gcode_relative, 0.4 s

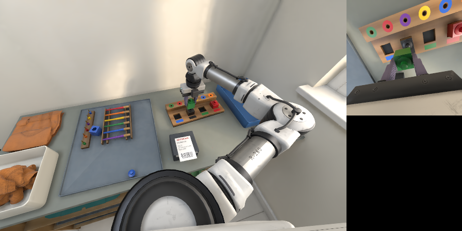R 743 -135 948, 1 0 -100, 20 -98 0, 40. Base. Camera 246 -6 1464, 62 -5 -78, -7 -100 0

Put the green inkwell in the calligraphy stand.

G91 G1 X28.8 Y-73.7 Z-36.6 A-0.3 B0.0 C3.2 S29.8
